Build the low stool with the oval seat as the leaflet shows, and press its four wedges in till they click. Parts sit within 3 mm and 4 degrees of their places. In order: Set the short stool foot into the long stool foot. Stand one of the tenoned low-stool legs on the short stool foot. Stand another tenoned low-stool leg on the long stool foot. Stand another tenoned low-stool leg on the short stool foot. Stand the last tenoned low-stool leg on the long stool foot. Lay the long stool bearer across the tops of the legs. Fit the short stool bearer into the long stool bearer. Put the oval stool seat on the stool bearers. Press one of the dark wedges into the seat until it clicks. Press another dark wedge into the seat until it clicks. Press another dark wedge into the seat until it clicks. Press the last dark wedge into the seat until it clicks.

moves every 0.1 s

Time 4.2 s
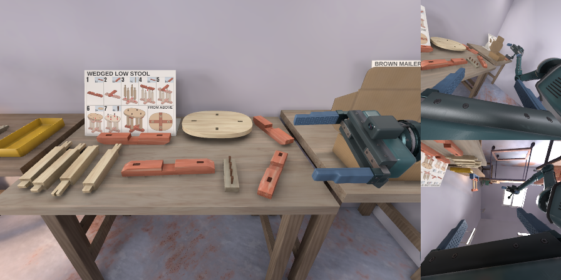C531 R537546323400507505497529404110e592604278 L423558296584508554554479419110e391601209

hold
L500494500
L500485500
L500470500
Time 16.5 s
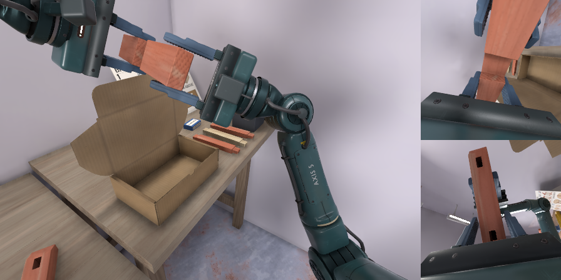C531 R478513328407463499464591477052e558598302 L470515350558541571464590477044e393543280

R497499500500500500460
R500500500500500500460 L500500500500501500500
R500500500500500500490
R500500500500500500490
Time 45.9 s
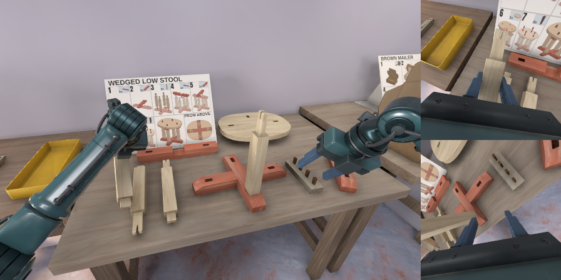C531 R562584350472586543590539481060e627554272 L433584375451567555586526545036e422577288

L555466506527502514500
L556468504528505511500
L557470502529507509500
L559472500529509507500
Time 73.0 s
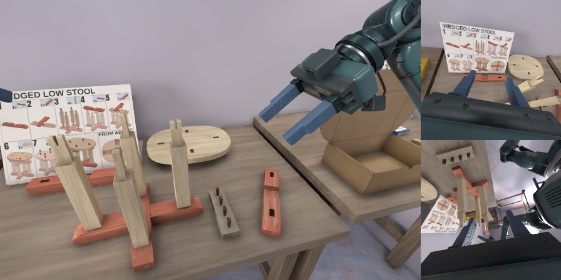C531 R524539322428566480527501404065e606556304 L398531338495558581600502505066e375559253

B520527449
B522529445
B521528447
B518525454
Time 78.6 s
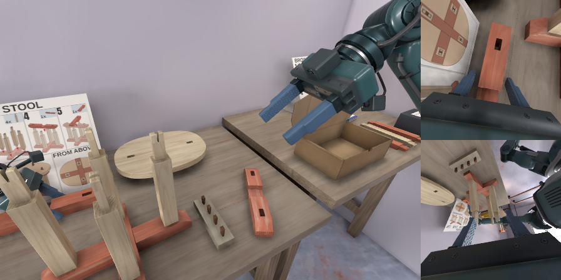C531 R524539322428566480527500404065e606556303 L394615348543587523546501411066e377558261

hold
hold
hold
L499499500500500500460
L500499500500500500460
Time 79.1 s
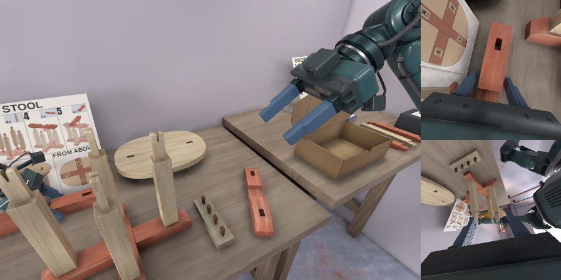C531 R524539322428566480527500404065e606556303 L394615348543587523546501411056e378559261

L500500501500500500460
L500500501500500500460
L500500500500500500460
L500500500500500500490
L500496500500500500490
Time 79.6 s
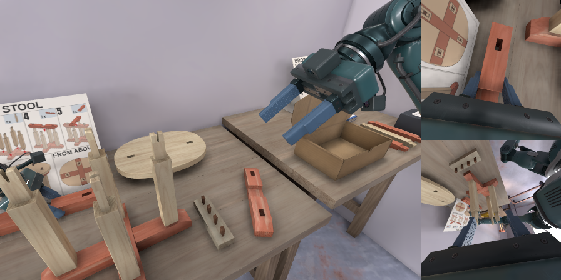C531 R524539322428566480527500404065e606556303 L394615348543587523546501411044e378559261

L500488500500500500490
L500474500
L500460500
L500452500
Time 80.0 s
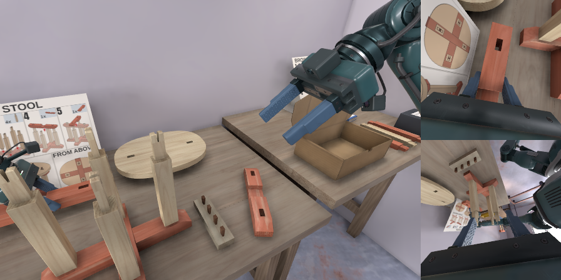C531 R524539322428566480527500404065e606556303 L394606348543587523546501411044e377555261

L500451500e498478502
L500459500e499480501
L501470500
L501483500
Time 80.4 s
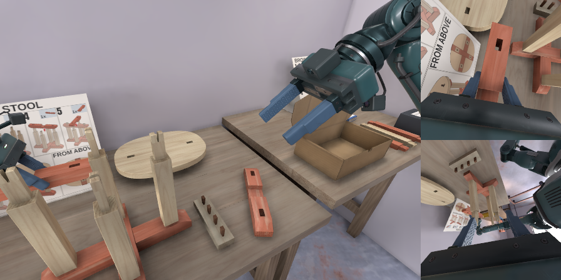C531 R524539322428566480527500404065e606556303 L394588348543587523546501411044e376547261

L500493500
hold
hold
L500499500500500501500
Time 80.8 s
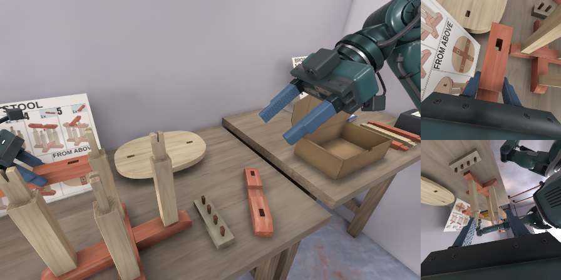C531 R524539322428566480527500404065e606556303 L394587348544587523546501411044e376547261

hold
hold
R500498500 L500498500
R500493500e500493500 L500492500e500493501
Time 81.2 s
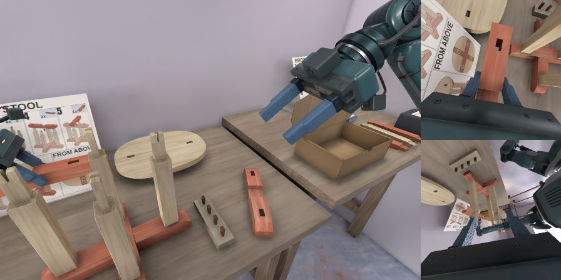C531 R524538322428566480527500404065e606556303 L394586348543587523546501411044e376547261

R500485500e500485499 L500484500e500484501
R500478499e500478500 L500477499e500477500
R500474499e499476501 L500474499e500476501
R500473500e499475502 L500472500e501476501
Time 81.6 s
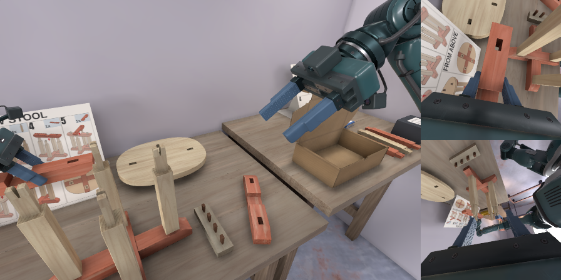C531 R524537322428566480527500404065e605557303 L394585348543587523546501411044e376548261

R501476500e499478501 L500475500e501478501
R501479500e500480500 L500479500e500479501
R500481500e500480500 L500480500e500479500
R500482500e500481500 L500481500e500480500
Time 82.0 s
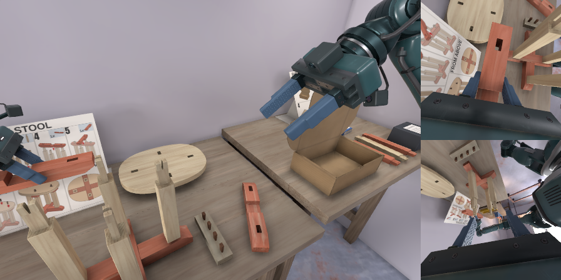C531 R524537322428567480527500404065e605556304 L394585348543587523546501411044e376547261

R500483500e500482500 L500481500e500482500
R500483500e500483500 L499482500e500482500
R500484500e500484499 L499483499e500483500
R500487500e502484497 L500487500e500483500
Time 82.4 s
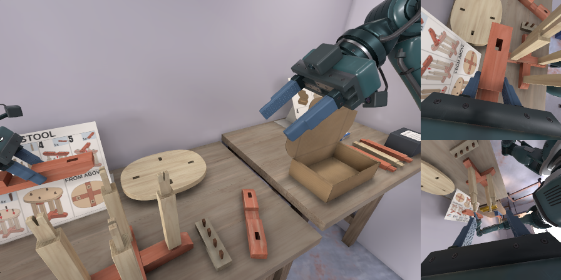C531 R524538322428566480527500404065e605557303 L394585348543587523546501411044e376547261

L500494500
hold
hold
hold
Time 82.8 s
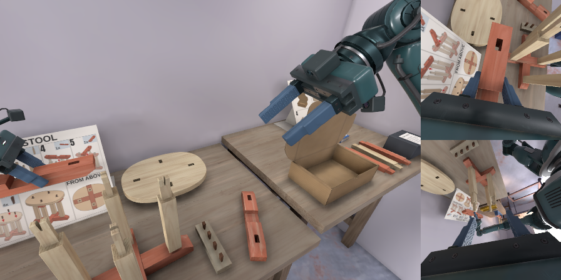C531 R524539322428566480527500404065e606557303 L394587348543587523546501411044e376547261

hold
B500499501
B498498508
B495494520
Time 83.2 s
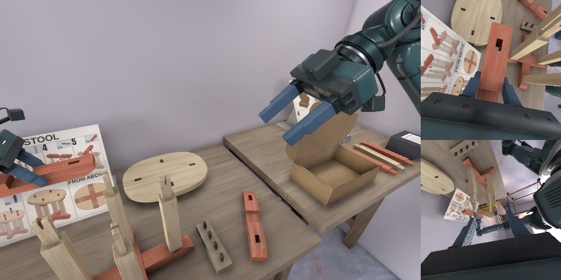C531 R524539322428566480527500404065e606557302 L394587348543587523546501411044e376547262

L500498499 B492490535
B490487548
B488484560
B486481567
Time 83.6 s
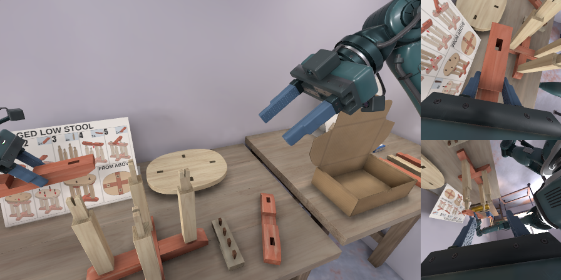C531 R524539322428566480527500404065e607557300 L394587348543587523546501411044e376547265

B485479572
B485479572
B485480572
B486481567
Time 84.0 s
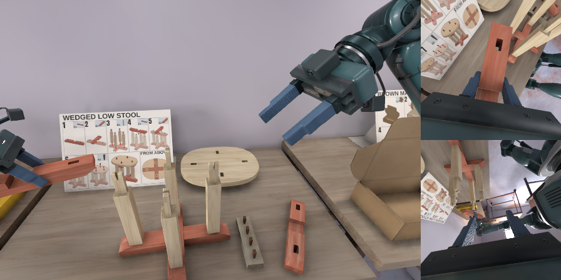C531 R524539322428566480527500404065e607557301 L394587348543587524546501411044e376547265

B487483560
B490486549
B492490537
B495494523
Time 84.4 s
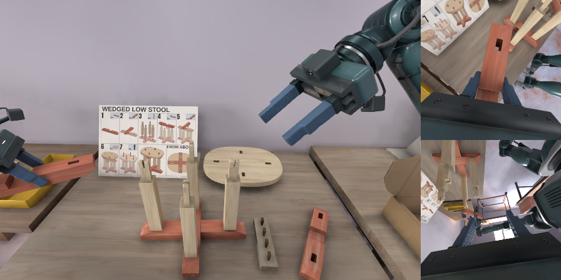C531 R524539322428566480527500404065e606557302 L394587348543587524546501411044e376547262

hold
hold
hold
hold
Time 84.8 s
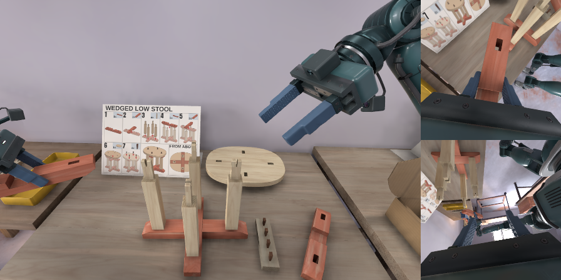C531 R524539322428566480527500404065e606557303 L394587348543587523546501411044e376547261

hold
R505510505504501498500 L511493500500501500500
R511521511509501496500 L524487500500503500500
R520535518515502493500 L540478501500506501500
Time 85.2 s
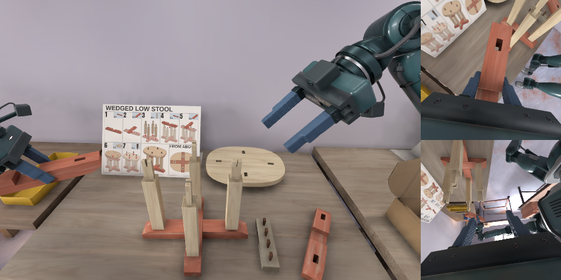C531 R527545326430571487526508404065e608558301 L401584348544587522543501410044e376546262

R527546524520502489500 L551472501500507501500
R531553525522500486500 L558469501500508500500
R533555523521498483500 L560470501500508500500
R535556521520497481500 L562471501500508500500
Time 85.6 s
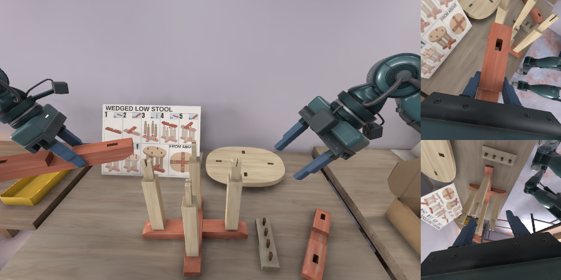C531 R540568336447584511531532410065e617560289 L426571350546587517533501406044e381542269

R536556518518496479500 L563474501500508500500
R537556515516494477500 L563477501500509499500
R536555513514492476500 L564481502500509500500e530486526
R536555511512491476500 L564486502500508500500e533487526
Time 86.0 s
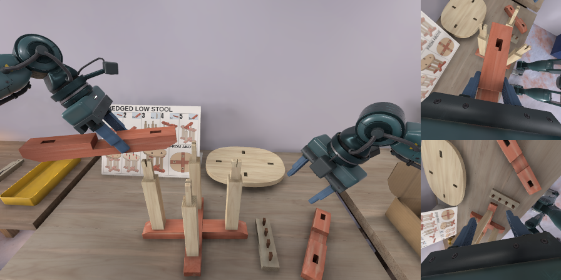C531 R555593342474593528552537423065e624557278 L454562351548587511521501402044e392537280

R537556510511490475500 L567490501500508500500e536490524
R537555508508490474500 L566496501500509500500
R537554507506489472500 L566501502500509500500
R536552506505488472500 L564507502500508500500
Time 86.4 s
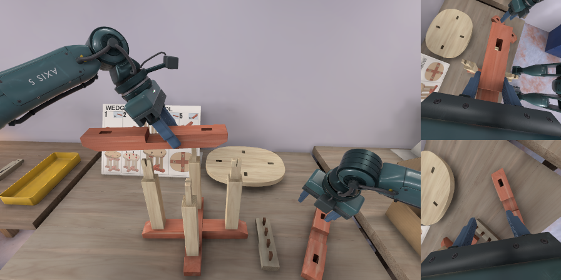C531 R571616346505593537576520438065e624559275 L482561352549587505508501400044e410533290

R534549504504488474500 L558513501500507500500
R526538503503491480500 L539517500501505500500
R517524502501495486500 L518519500501503500500
R507511501500497493500 L504512501
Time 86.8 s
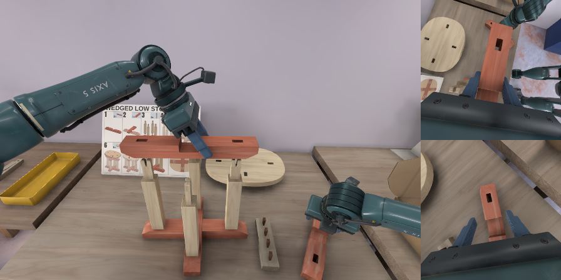C531 R581630347524588542586500449065e623564276 L497568352549587502501502400044e423536295

R502504500500499497500
hold
L500499499
hold
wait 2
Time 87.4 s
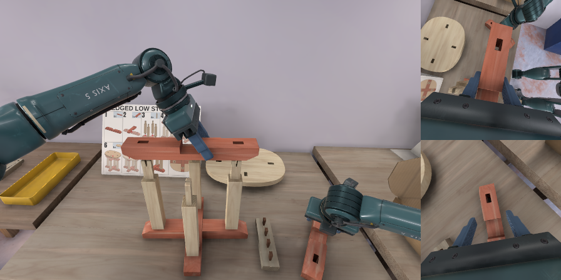C531 R581631347525587542586499449065e623565276 L497569352549587502501502400044e423537296

hold
hold
R501507502 L499504499500499500500
R504515505500500501500 L499510498
R506522508 L499514499
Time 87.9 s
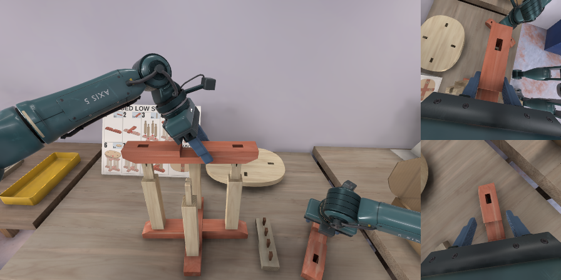C531 R582635348525587542586500449065e622567276 L497572352549587502502502400044e422538295

R507523510 L499515500499500500500
R506520509 L499517500
R505515507 L500519500
R503508504 L500519499
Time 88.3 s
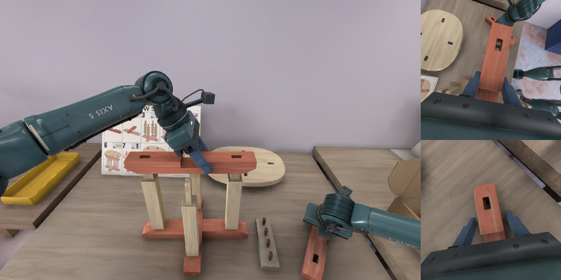C531 R584643352525588542586500449065e620571277 L497580352549587501501501400044e421542295

L500518499
L499517500
L499515500
R500500500 L500508500
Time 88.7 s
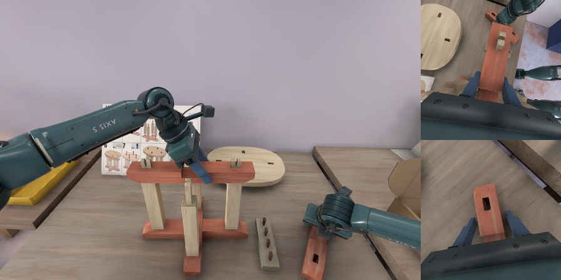C531 R585643352525587542586500449065e620571277 L497586352550587502501501400044e420546295

L500502500
hold
hold
R500500500500501500460 L500502500500500500516
R500500500500501500460
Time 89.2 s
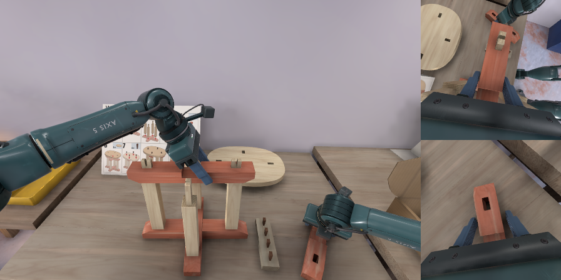C531 R585643352525587542586500448058e620571277 L497587352550587502501501400053e420546295

R499500500500500500460
R500499500500500500460 L500500499
R500500500500500500460
R500500500500500500490
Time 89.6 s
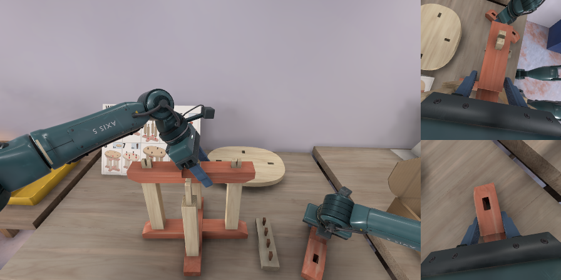C531 R584643352525587542586500448044e620571277 L497587352550587502501501400060e420546295

R500500500500500500490 L497494500
R500500500500500500490 L491485500
R500494500 L485470500500500497500
R500484500 L481456500501501492500
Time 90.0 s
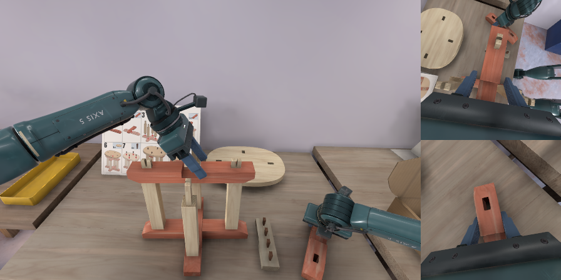C531 R584641352525587542586500448044e620571277 L492578352552585502501501400060e417544294

R497468504501499504500 L485448498503501484500
R491454511502497511500 L494449496504502475500
R485447518503495518500 L501454496504502468500
R479445525504494525500 L505457496504502465500
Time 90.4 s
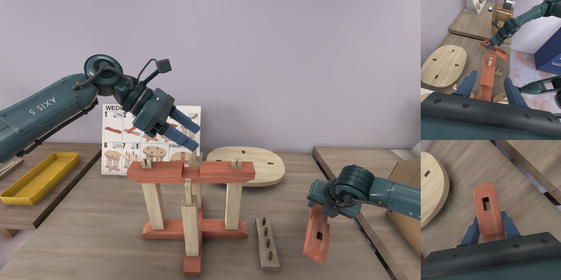C531 R580622357506589545586518453044e624562276 L490557350580559505501507400060e407546290

R475447529505493530500 L506460496503500465500
R474448530506492532500 L506460496501498465500
R472448528506492532500 L505460496499496465500e494534489
R468448525506493531500 L503461496498494466500
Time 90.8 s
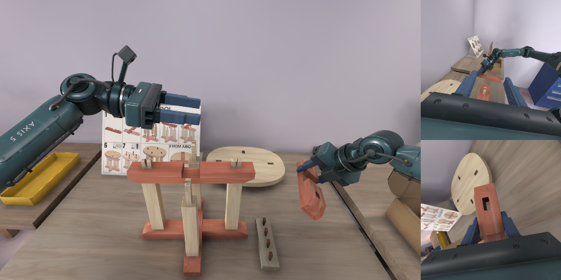C531 R568601369461578550573559465044e625557275 L493540348599513509508507401060e403561285

R462449521506493531500 L502463497495492466500
R456449516506493531500 L501464497492491466500
R453451511505493530500 L500466498490489467500
R451452507505493529500 L499469498487488468500
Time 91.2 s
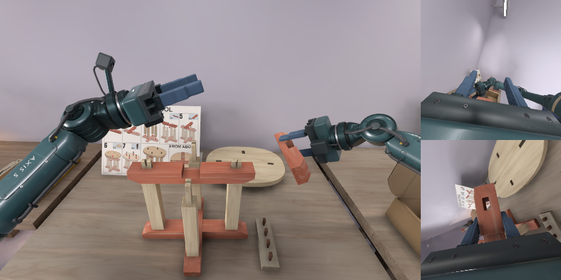C531 R549579376427548549542588476044e621564281 L494525347591468525523489403060e404576280

R449453504505494528500 L498474498482487470500
R449455501505494526500 L498478499478486472500
R448457498504494525500 L498483498476486475500
R451460497504495523500 L498490498474487480500e478467505
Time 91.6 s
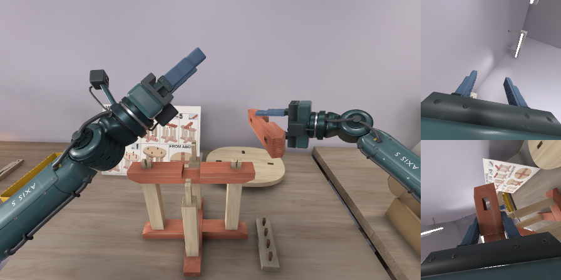C531 R527560376411514544508598484044e612574288 L493516346566449555529450419060e403580277

R450461496504495523500 L498497498471488484500e480455509
R450461495504494523500 L498505499467489490500
R450462495504494522500 L499511499465491495500e493453511
R451463495504495522500 L501518498464494500500
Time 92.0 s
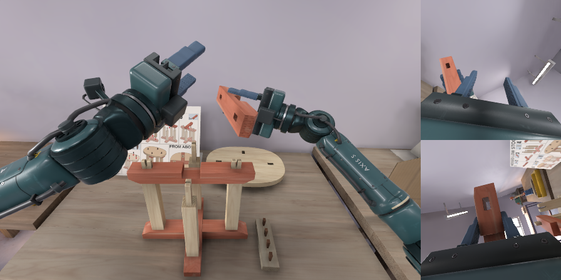C531 R505543374409481536476596490044e596585297 L492519345549475583530415457060e397561281

R456467495503496519500 L503522495464497504500
R468475496502497514500 L502524493466500508500
R481485497501498509500 L503523492469502509500
R492493498 L502519493475503508500
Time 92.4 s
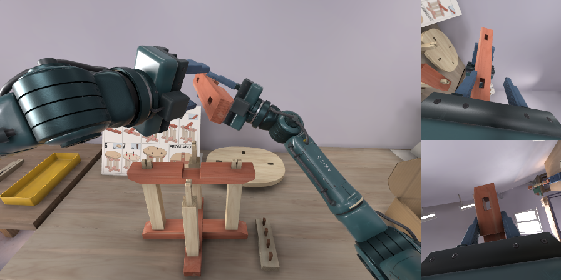C531 R493534372413463532458591491044e580592302 L492528343549521585539408500060e396542283

L502513494484503506500
R500500500 L501506497492502503500
hold
hold
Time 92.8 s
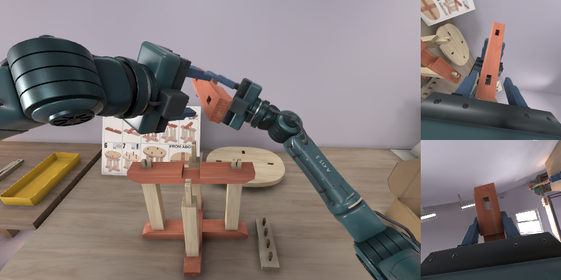C531 R493534372413463532459591491044e579592302 L492531342549532581543410509060e396538283

hold
L504504508500500501500
L508508516500501501500
L512510521500501501500
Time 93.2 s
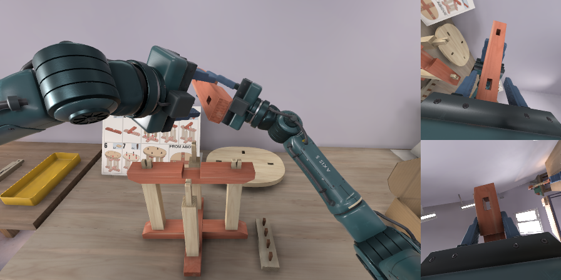C531 R493534372413463532459591491044e579592302 L495533346550533580544411509060e398538284

L513508521
L512507518
L510506514
L506504508
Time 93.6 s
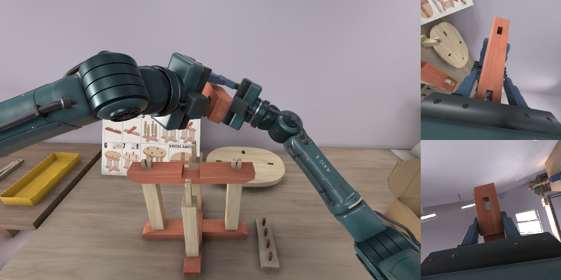C531 R493534372413463532459591491044e579592302 L500536354550533580544411509060e404540288

L502501503
hold
hold
L500500499500500500460
